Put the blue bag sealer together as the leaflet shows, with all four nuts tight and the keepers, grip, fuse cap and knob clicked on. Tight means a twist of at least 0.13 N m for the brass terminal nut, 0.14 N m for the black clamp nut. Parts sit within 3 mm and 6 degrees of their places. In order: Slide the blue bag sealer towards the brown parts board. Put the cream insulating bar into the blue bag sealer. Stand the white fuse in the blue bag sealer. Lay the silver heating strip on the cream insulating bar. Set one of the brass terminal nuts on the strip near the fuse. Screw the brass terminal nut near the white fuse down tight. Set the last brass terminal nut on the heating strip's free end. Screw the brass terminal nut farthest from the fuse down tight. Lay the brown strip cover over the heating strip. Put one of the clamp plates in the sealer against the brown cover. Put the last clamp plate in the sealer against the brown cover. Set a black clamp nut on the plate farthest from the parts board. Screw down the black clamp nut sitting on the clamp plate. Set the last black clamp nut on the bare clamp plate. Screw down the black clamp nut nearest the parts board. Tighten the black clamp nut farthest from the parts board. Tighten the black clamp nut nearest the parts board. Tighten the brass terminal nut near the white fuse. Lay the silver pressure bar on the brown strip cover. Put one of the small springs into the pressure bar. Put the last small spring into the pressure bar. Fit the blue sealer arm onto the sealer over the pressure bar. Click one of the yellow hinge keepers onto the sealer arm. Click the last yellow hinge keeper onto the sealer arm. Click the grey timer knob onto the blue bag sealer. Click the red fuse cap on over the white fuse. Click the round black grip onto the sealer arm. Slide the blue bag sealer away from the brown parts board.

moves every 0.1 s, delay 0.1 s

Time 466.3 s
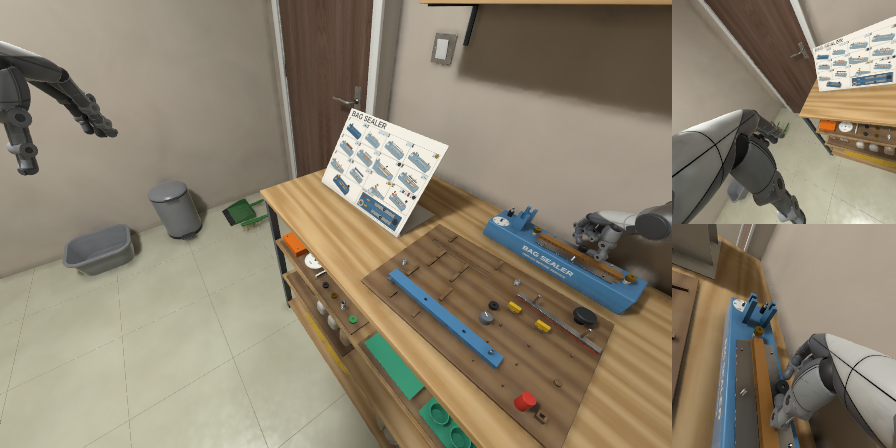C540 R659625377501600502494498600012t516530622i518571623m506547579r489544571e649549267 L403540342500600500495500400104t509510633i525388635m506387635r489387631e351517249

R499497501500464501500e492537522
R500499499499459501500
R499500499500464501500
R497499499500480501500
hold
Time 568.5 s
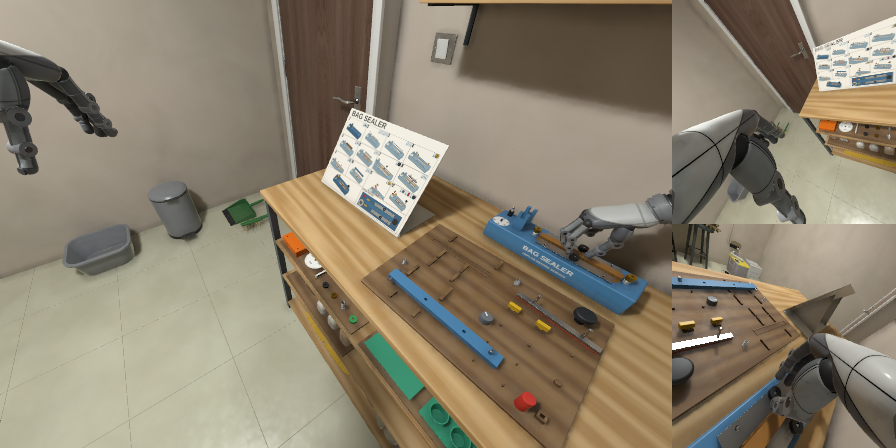C540 R648619369497600502413496550024t515530634i526571635m507571635r489543572e645560277 L403539342500600500495500400104t509510633i525388635m506387635r489387631e351516248

R498509498
R499508498
R500505499
hold
R499499499
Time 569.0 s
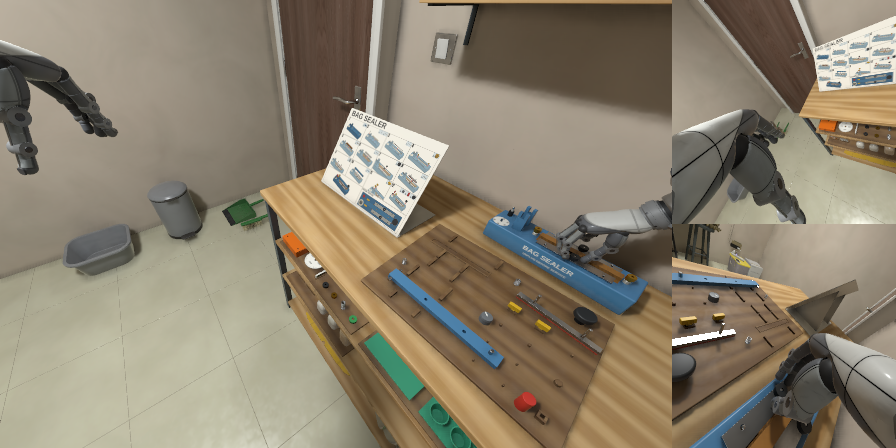C540 R647623368497600501413496550024t515530634i526571635m507571635r489543572e645562277 L403539342500600500495500400104t509510633i525388635m506387635r489387631e351516248

hold
Rt500503500i500499500m500498500
Rt501506500i500496500m500495500
Rm500495500
Rt500501500i500496500m500495500
Ri500496500m500495500
Ri500496500m500500499
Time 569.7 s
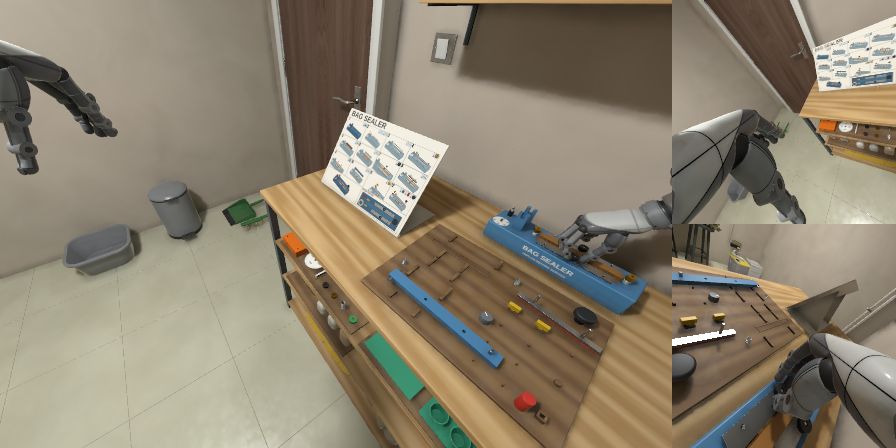C540 R647623368497600501413496550016t516533635i526566635m507565636r489543572e645562277 L403539342500600500495500400104t509510633i525388635m506387635r489387631e351516248

Ri500496500m500501499
Ri500496500
hold
Rt501514496i499496498m499495498r500500498
Rt503525492i498491496m499490496r500500497
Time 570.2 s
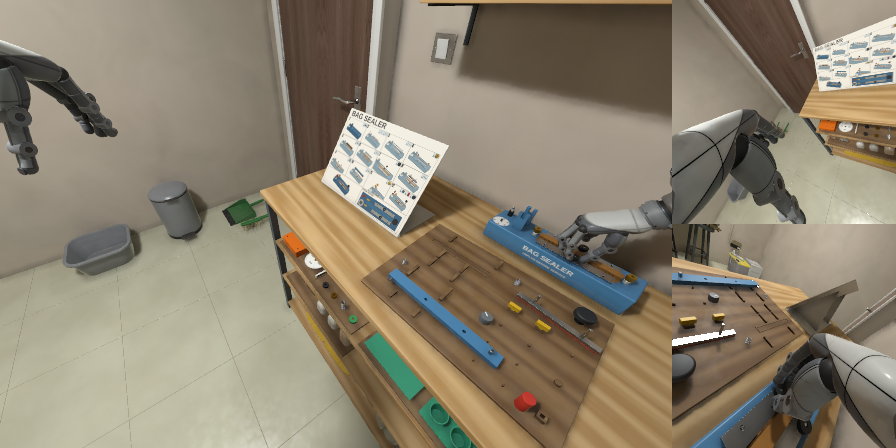C540 R647623368497600501413496550014t516533635i526562635m507565635r489543571e645562277 L403539342500600500495500400104t509510633i525388635m506387635r489387631e351516248

Rt502521493i498492497m499492497r500500497
Rt502520493i498491497m500492497r500500497
R499499500500506500500t502523492i498489496m500490496r500500497
R499499500500514500500t502525490i497488495m500488495r500500497
R499499500501519500500t503528488i497487494m499487494r500500497
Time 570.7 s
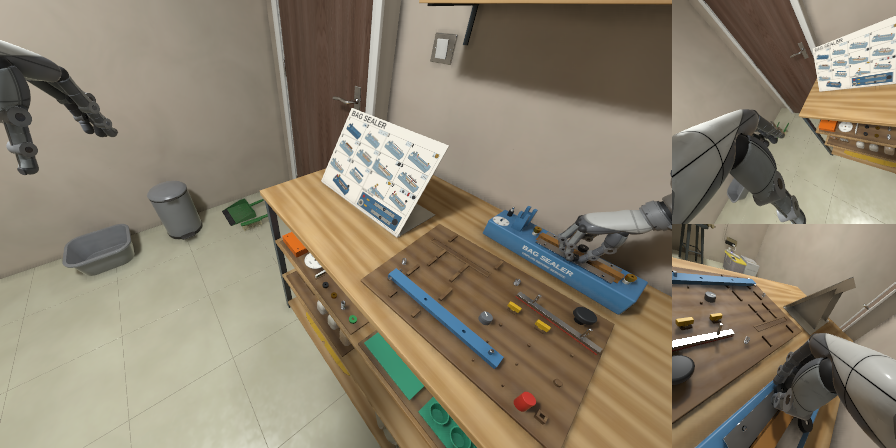C540 R647623368497600501416497555011t516536634i526561635m507564635r489544566e645562276 L403539342500600500495500400104t509510633i525388635m506387635r489387631e351516248

R499499499501522500500t503529489r500501497e509487477
R499499499501524500500t503529488i498487495r500501497
R500499500500524500500t503529487m499486493r500501497
R500499500500522500500t502529487i497488495r500501498
R499498500501519500500t502529488
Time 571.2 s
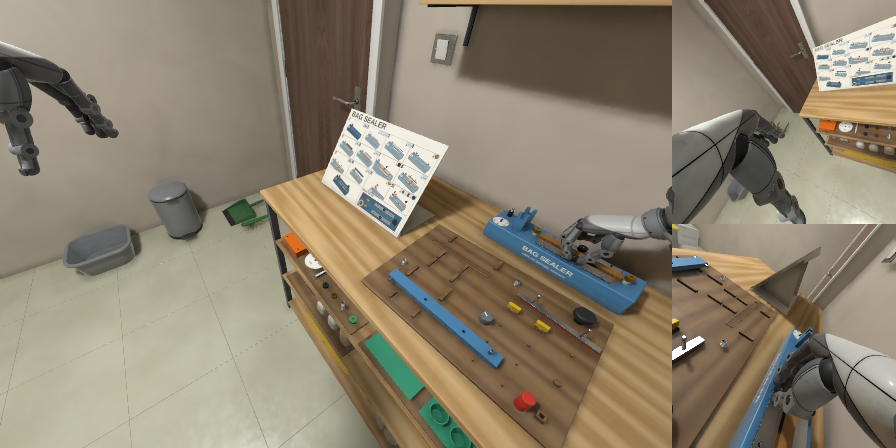C540 R647623368498600502444497583009t516537634i526560635m506564634r489545562e650556265 L403540342500600500495500400104t509510633i525388635m506387635r489387631e351516248

R499498499501511500500t502528488r500502499
Rt501525490i497489495m501489495
Rt502527489i497488495m501488494
Rt502528488i497487495m500487494
Rt501522492i498490496m500490495
Rt500507498i500496499m500496499
Rt500499500i500500499m501500500
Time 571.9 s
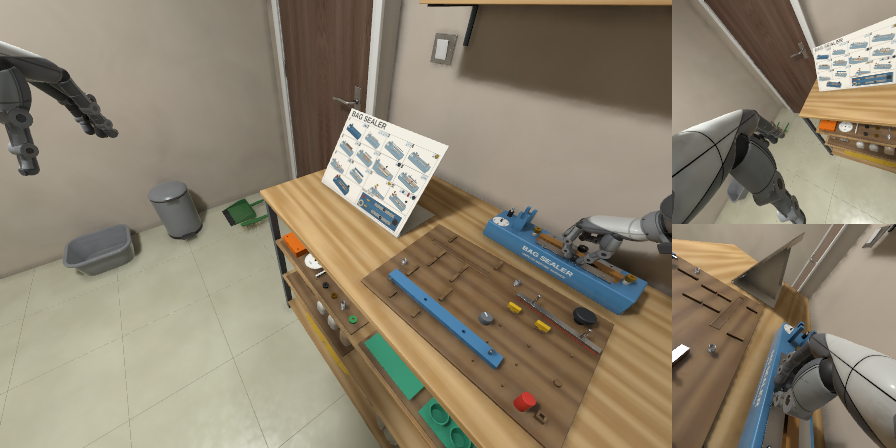C540 R647623368498600503456497590010t516536634i525561635m506564634r489547560e651553261 L403540342500600500495500400104t509510633i525388635m506387635r489387631e351516248

Ri500501500m500501500
R499499499500497500500t500500499i499501500
R500499499500484500500t500500499i499501500m500501500
R500499499500469500500t500498500i500503500m500503500
R500499500500460500500t499495501i500507500m500506500r500498503
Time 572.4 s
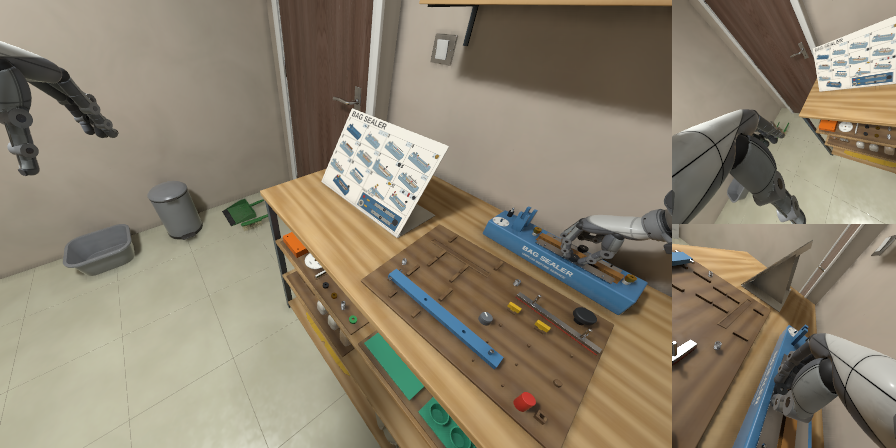C540 R647623368498600503443497582015t516534633i525564635m506567635r489547560e650554263 L404540342500600500495500400104t509510633i525388635m506387635r489387631e351516248

R499499500500461500500i500507500r500497506
R498499500500474500500t500498500i500504500m500502500r500497507
Rr500499506
R499499498499498500500r500500505
hold
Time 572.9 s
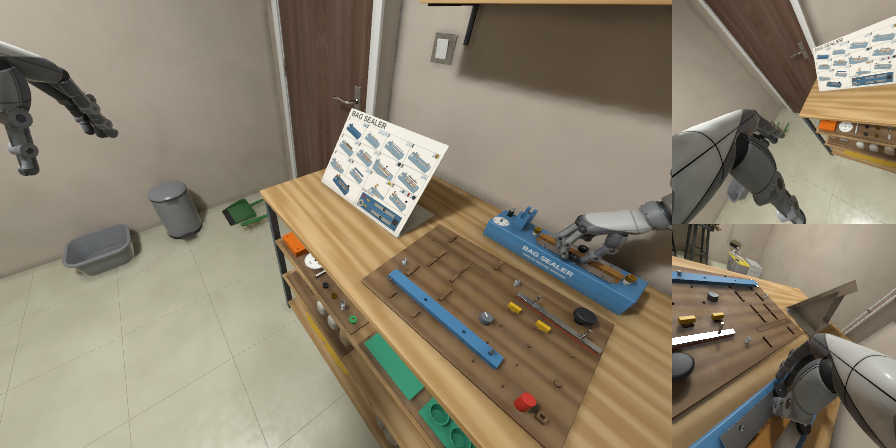C540 R647623368497600502413496549025t515530634i525571635m506571635r489544570e645563277 L404540342500600500495500400104t509510633i525388635m506387635r489387631e351515247

R500499499
Rt500501500m501499500
Rt501504500i500497500m501496500
hold
Ri500497500m500496500
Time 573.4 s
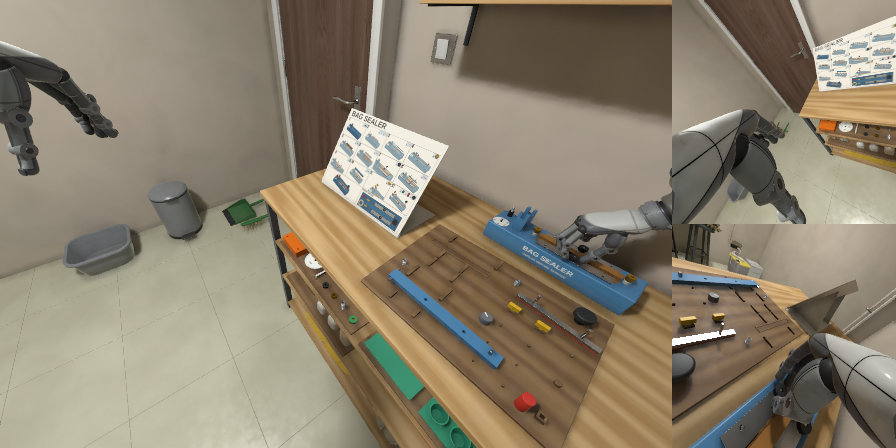C540 R647623368496600501413496549020t516532634i525569635m507568635r489544571e645563277 L403540342500600500495500400104t509510633i525388635m506387635r489387631e351515247

Rt500498500i500496500m500496500
Rm500496500
Ri500496500m500496500
Ri500496500m499500500
Ri500496500
Ri500496500m500501500
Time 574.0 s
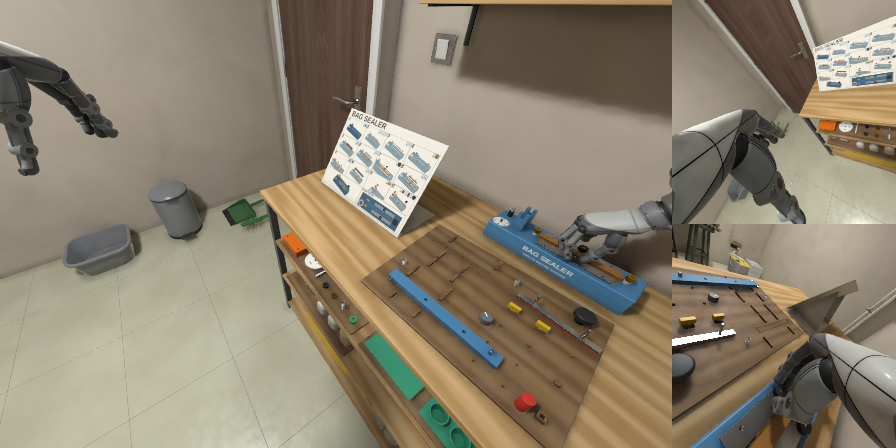C540 R647623368496600501413496549017t515530634i526563635m507564635r489544571e645563277 L404540342500600500495500400104t509510633i525388635m506387635r489387631e351515247

Rt501513497i499495498m500493498r500500499
Rt503526491i498489495m500487494r500500497
Rt503529489i497487494m499485493
Rt502522493i497490496m499489495r500500497
R499498499500501500500t502525491i497488495m499487494r500500497
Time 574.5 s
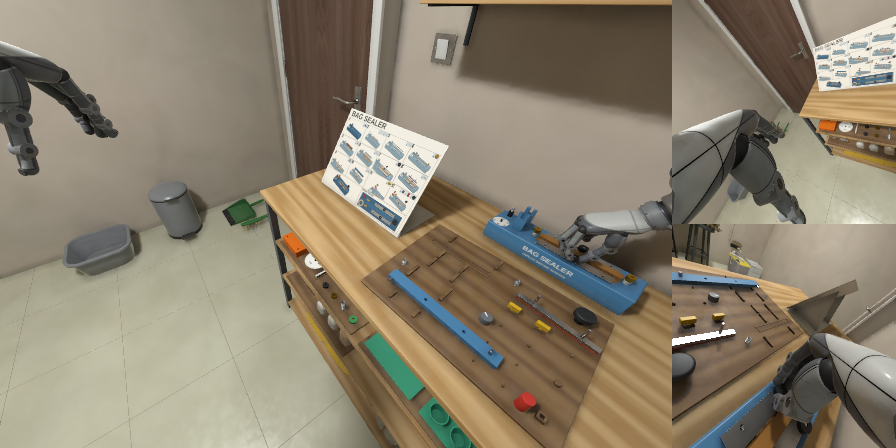C540 R647623368496600501413496549010t516535633i526561635m507562635r489544568e645563277 L403540342500600500495500400104t509510633i525388635m506387635r489387631e351515247

R499499499500507500500t503528488i497486494m499486493r500500497e503495495
R499499499500514500500t503532486i497485493m499484492r500500497
R499498498500519500500t503532486r500501497
R499498498501522500500t503531486r500501497
R499499498501524500500t503531486r500501497
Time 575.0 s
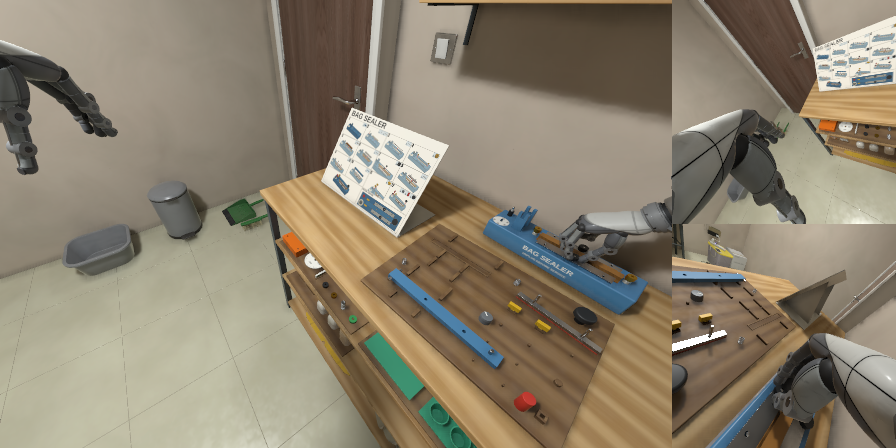C540 R647623368497600501423497563010t516535633i525561635m506562635r489544564e647559272 L403539342500600500495500400104t509510633i525388635m506387635r489387631e351516248

R499499498500524500500t503531486
R499499499500522500500t502531486r500501499
R499499499501519500500t502531487m499483491r499502499
R500498499501512500500t502530487i498487495
Rt502530487i498489495m499481490
